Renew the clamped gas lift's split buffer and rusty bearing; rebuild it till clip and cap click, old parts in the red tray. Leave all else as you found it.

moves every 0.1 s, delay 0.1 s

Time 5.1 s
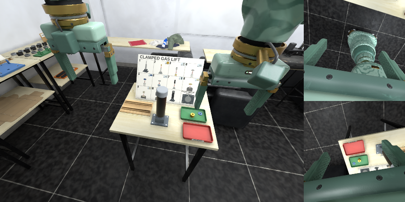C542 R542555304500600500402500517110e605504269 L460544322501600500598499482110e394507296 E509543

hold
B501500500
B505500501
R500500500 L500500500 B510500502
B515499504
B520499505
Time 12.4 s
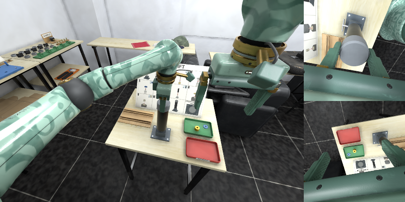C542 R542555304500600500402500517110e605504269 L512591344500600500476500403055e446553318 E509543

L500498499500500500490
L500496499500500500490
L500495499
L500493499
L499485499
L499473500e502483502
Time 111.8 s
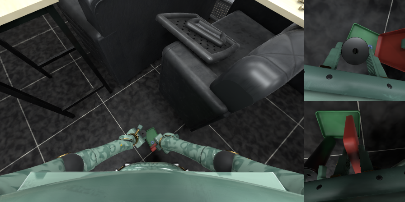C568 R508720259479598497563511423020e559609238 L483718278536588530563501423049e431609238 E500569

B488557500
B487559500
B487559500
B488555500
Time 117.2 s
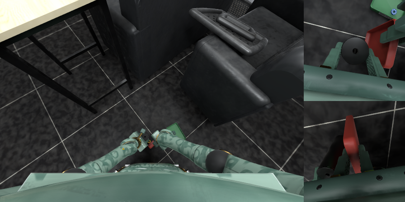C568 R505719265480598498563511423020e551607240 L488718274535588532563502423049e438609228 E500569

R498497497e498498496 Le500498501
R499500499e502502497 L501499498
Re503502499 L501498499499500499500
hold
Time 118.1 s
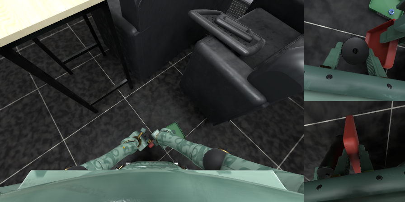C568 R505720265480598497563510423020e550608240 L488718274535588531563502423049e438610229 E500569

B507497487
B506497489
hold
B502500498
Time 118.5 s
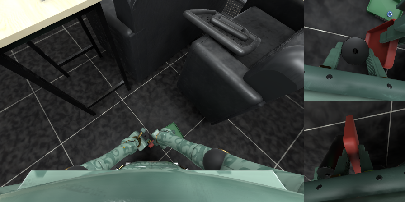C568 R505720265480598497563510423020e550608240 L488718274535588531563502423049e438610228 E500569

B502500497
B503499496
B504498494
B505498492
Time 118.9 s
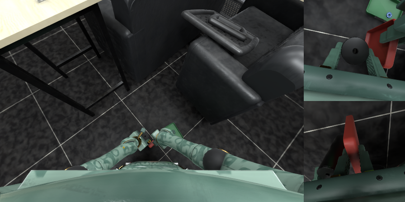C568 R505720265480598497563510423020e550608240 L488718274535588531563502423049e439610229 E500569

B505498491
B506497489
B507497488
B508497487
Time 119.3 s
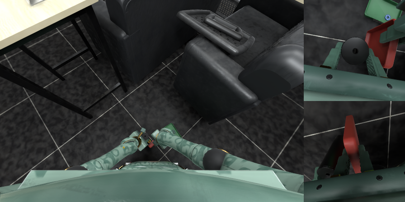C568 R505720265480598497563510423020e551608240 L488718274535588531563502423049e439610229 E500569

B509496486
B509496485
B509496484
B510496483
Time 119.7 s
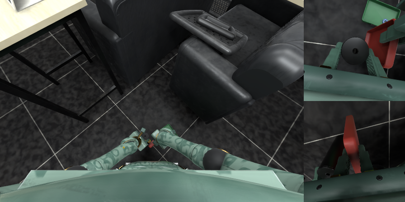C568 R505720265480598497563510423020e551608240 L488718274535588531563502423049e439610229 E500569

B510495483
B510495483
B510496483
B511496482
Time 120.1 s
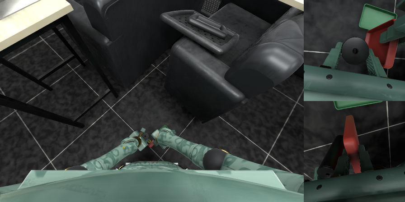C568 R505720265480598497563510423020e551608240 L488718274535588531563502423049e439610229 E500569

L501499499 B511496482
B510496483
B509496484
B509496485
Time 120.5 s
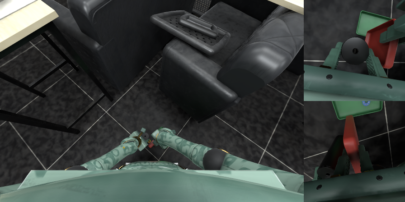C568 R505720265480598497563510423020e551608240 L488718274535588531563502423049e439610229 E500569

B509496486
B508496486
B507497487
B507497489
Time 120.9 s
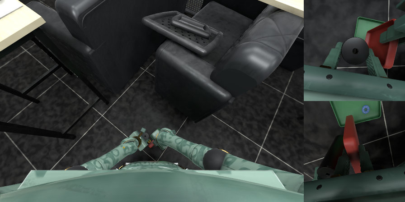C568 R505720265480598497563510423020e551608240 L488718274535588531563502423049e439610229 E500569

B506498491
B505498492
B504498493
B503499494
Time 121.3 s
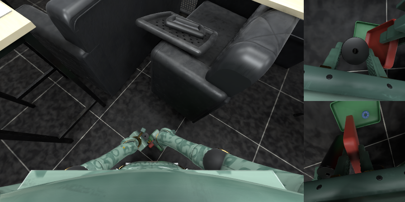C568 R505720265480598497563510423020e551608240 L488718274535588531563502423049e439610229 E500569

B502499496
hold
hold
B501500499
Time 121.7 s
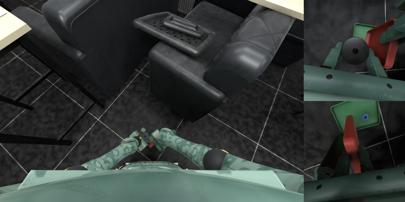C568 R505720265480598497563510423020e550608240 L488718274535588531563502423049e438610228 E500569

B502500498
B502499497
B502499496
B503499494
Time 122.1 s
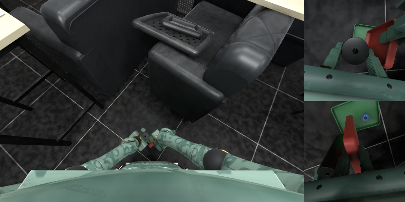C568 R505720265480598497563510423020e550608240 L488718274535588531563502423049e439610229 E500569

B504499493
B504498493
B504498493
B505498492
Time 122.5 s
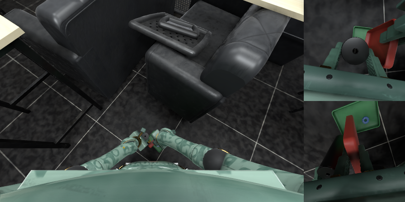C568 R505720265480598497563510423020e551608240 L488718274535588531563502423049e439610229 E500569

B505498492
B505498492
B505498492
B505498491
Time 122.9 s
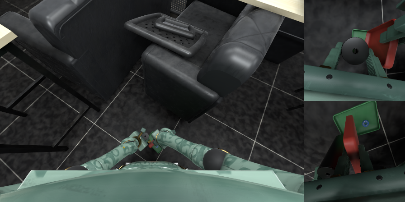C568 R505720265480598497563510423020e551608240 L488718274535588531563502423049e439610229 E500569

B505498492
B505498492
B504498493
B503498494
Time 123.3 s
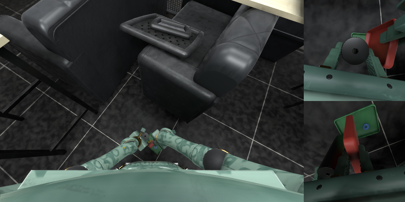C568 R505720265480598497563510423020e551608240 L488718274535588531563502423049e439610229 E500569

B503499495
B503499495
hold
B501499498
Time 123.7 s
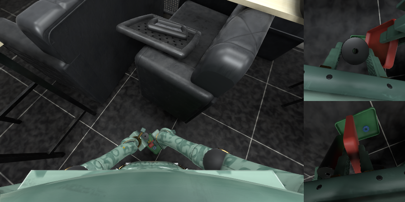C568 R505720265480598497563510423020e550608240 L488718274535588531563502423049e439610228 E500569

hold
hold
hold
R500499500500500500500 L500498500500500500500
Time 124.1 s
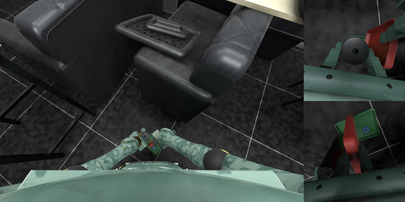C568 R505720265480598497563510423020e550608240 L488718274535588531563502423049e439610228 E500569

R500500500 L500499500
R500501499 L500500499
R500502499e501503498 L499501499e500502500
R500502500e502505498 L500501500e500504499
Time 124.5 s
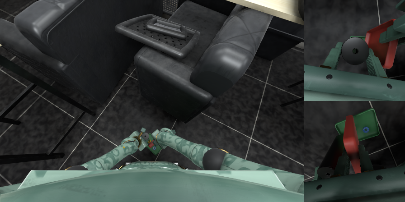C568 R505720265480598497563510423020e550608240 L488719274535588531563502423049e439610228 E500569

R501503500e502506498 L500502500e499505499
R500504500e501505498 L500503500e500505499
R500504499e501506499 L499503500e500505499
R500504499e501506499 L500503499e500505499
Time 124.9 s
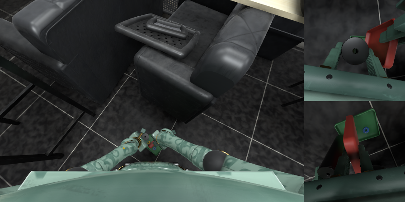C568 R505720264480598497563510423020e550609238 L488718273535588531563502423049e439610227 E500569

R501504499e501506499 L500503499e500505500
R500504499e501506500 L500503500e500505500
R500504500e501506500 L500503501e500505500
R500504501e501506500 L500503500e500505499
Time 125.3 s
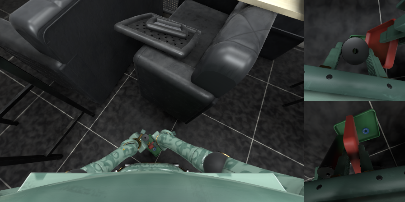C568 R505720262480598497563510423020e550609237 L488718272535588531564502423049e439610226 E500569

R500503500e501505499 L500502500e500505499
R500502500e501504499 L500501500e500504499
R500502500e501503500 L500501500e500503500
Re500503500 Le500502500
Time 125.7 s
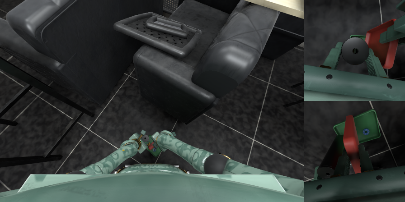C568 R505719262480598497563510423020e551609236 L488718271535588531563502423049e439609225 E500569

R500499500 L500498500
hold
L499498499
hold
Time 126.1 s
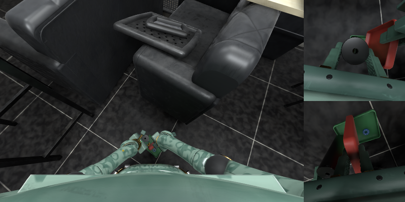C568 R505719261480598497563510423020e551609235 L488717271535588531563502423049e438609224 E500569

hold
hold
R501499498 L499499502
R503499496 L497498504
R506498493 L494496507
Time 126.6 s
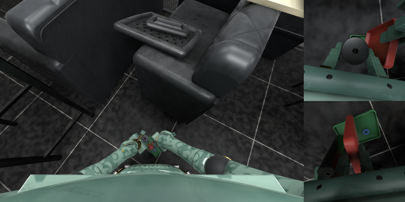C568 R505719261480598497563510423020e552609234 L488717271535588531563502423049e438609224 E500569

R507495491 L492494508
R507491491 L493490508
R506488494 L494488507
R504492496 L498490504
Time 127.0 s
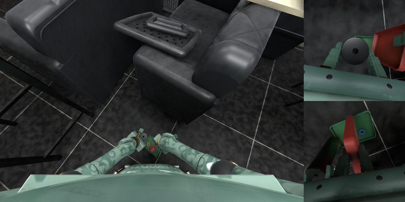C568 R508716258480598497563510423020e558609229 L485715274535589531563502423049e433609224 E500569

R501497498
hold
L500499500
R500499500 B500501499
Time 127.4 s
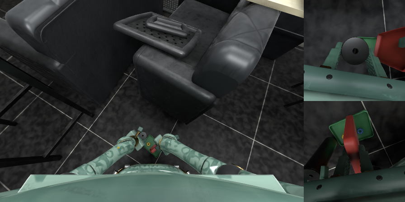C568 R508715257480598497563510423020e559609228 L484713275535588531563502423049e432609224 E500569

B497506489
B491514472
B486523455
B483530444
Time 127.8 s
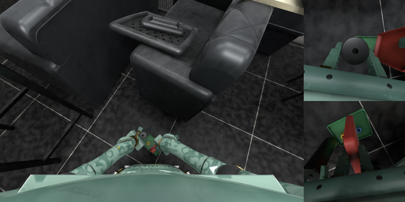C568 R508715257480598497563510423020e559609228 L484713275535588531563502423049e432609224 E500569

B483531442
B484527448
B488519463
B494509482
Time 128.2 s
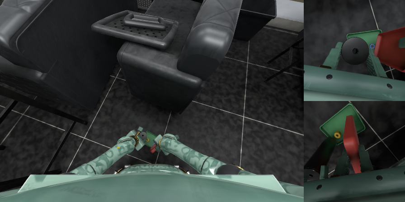C568 R508715257480598497563510423020e559609228 L485713275535588531563502423049e432609224 E500569

hold
hold
hold
R509500501500493500500 L494499504500494500500 B500500500
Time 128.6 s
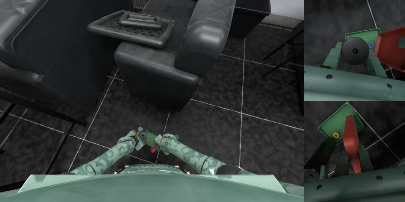C568 R508715257480598497563510423020e559609228 L484713275535588531563502423049e432609224 E500569

R518501501500487500500 L489500508500489500500
R525501502500483500500 L486500510500486500500
R525501502500482500500 L485500510500485501500
R525501503500481500500 L485499510500485501500
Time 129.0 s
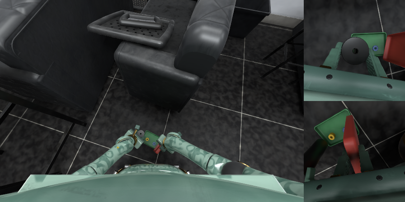C568 R517716258482598493578510439020e566609231 L479714279529588537576502435049e436609221 E500569

R523503502500483500500 L485500510501486500500
R515507502500489500500 L487502509501487500500
R506511500 L490505506500489500500
R501512500 L494509504
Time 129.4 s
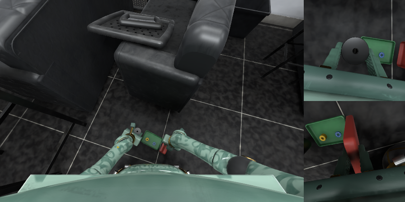C568 R523719258483598490588510453020e568608235 L474715283522588542587502451049e441609220 E500569

R500512500 L498511501500498500500
R500507500 L500512500
L501511499
L501506499
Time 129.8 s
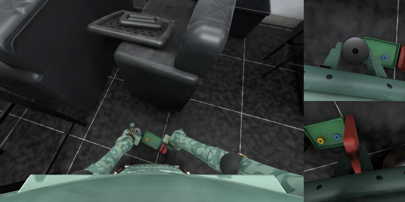C568 R523722258483598490588510453020e564608237 L473721283521588542588502452049e445609228 E500569

hold
hold
hold
R498500501 L501499499
R497500502 L502499499
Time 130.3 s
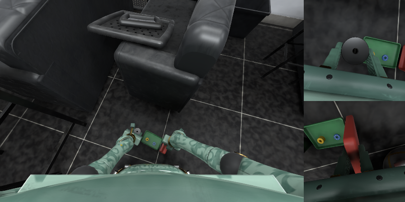C568 R523722258483598490588510453020e564608237 L474721283521588542588502452049e446609228 E500569

R495499502 L504499498
R495499502 L505499497
R495499503 L506499496
R495499503 L506499496
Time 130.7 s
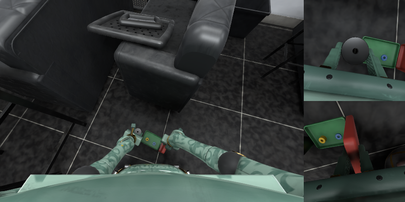C568 R521722259483598490587510453020e562608238 L475721282521588542588502452049e448609228 E500569

R495499502 L505499497
R496499502 L504498498
L503498499
hold
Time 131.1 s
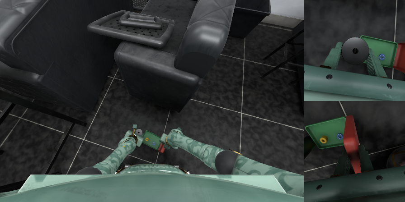C568 R520722260484598489588509453020e560608239 L477721281520588542588503452049e449608227 E500569

hold
R497499501 L503500499
R497499502
R497498502 L504498499
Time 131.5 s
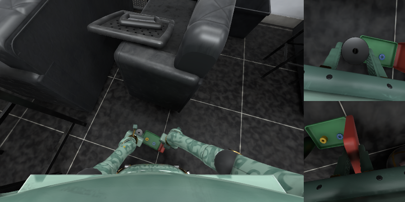C568 R520722260485598489588508453020e559608239 L477721281519588543588504452049e450608227 E500569

R497496501 L503496499
R497494501 L503495499
R497493501 L503495499
R498493501 L503494499
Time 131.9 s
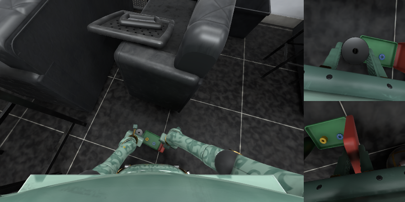C568 R520721260485598489588508453020e561608238 L477720281519588542588504452049e449608224 E500569

R498494501 L503494499
R498494500 L503494498
R497495500 L503495499
hold
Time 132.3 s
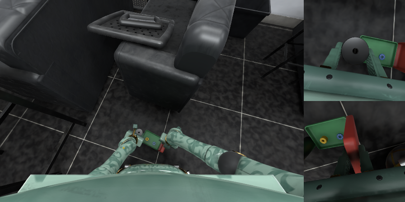C568 R520719260485598489588508453020e563608237 L477718281519588543588504452049e448608221 E500569

R498498501
hold
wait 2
R497501501 L502501499
R497503501 L502503499
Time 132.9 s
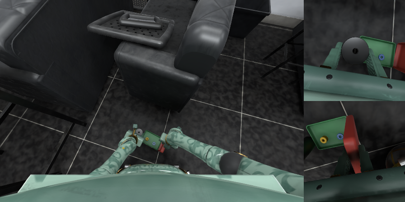C568 R520719260485598489588508453020e563608237 L477718281519588543588504452049e448608221 E500569

R497504501 L502505499
R498505501 L503506499
R498505501 L503505499
R498504501 L503504499
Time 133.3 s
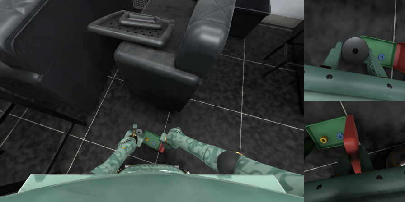C568 R520721260485598489588508453020e560608239 L477720281519588543588504452049e449608225 E500569

L503502499
L503501499
hold
hold
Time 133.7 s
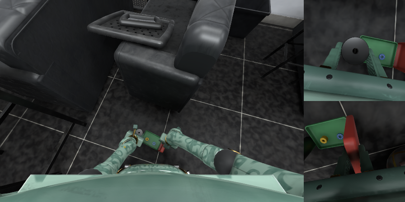C568 R520722260485598489588508453020e559608239 L477721281519588543588504452049e450608226 E500569

hold
R497499501
Re505499508
Re507497514
Re508497516
Re506496515
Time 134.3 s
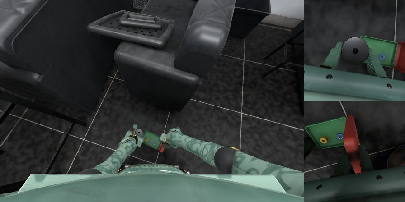C568 R519722260485598489588508453020e560607244 L477721281519588543588504452049e450608226 E500569

Re504496515
R498499501e503496516
Re502496516
Re500495515
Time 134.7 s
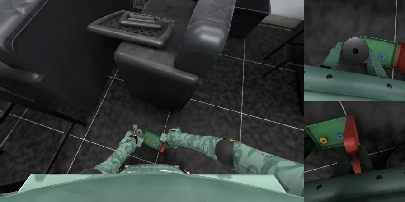C568 R519722260485598489588508453020e561606250 L477721281519588543588504452049e450608226 E500569

Re498494515
R500498501 L502500500
R504498499e506497507 L499500501
R506499496e510498503 L496500503499500498500
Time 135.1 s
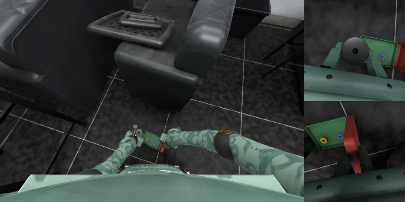C568 R520722260485598489588508453020e561604255 L477721281520588543588503452049e449608227 E500569

R506499493500500501500 L493499504499500498500
R503499490499498499500 L493499505499500498500
R497500487499496498500 L494499504500500498500
R491500485499495497500 L495499503500500498500
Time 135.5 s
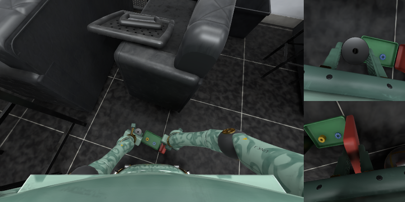C568 R521722257484598489588509454020e563604254 L475721283523589541588499452049e444609230 E500569

R490500485499495497500 L498499501
R489500486499495497500
R487501481498495498500e483501497
R486501479497497499500e484501497
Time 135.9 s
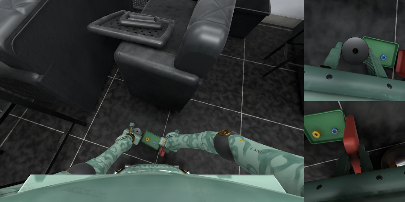C568 R519722254490599488592504462020e558604254 L474721283524588541588498452049e443609230 E500569

R488500478497499500500e489502496
R489500479
hold
hold
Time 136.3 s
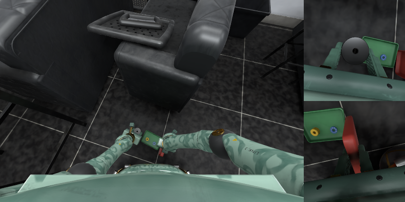C568 R518722254493599488593502464019e556604255 L474722283524588541588498452049e443609231 E500569

R495499488
R499499496
R502499501
R504498505
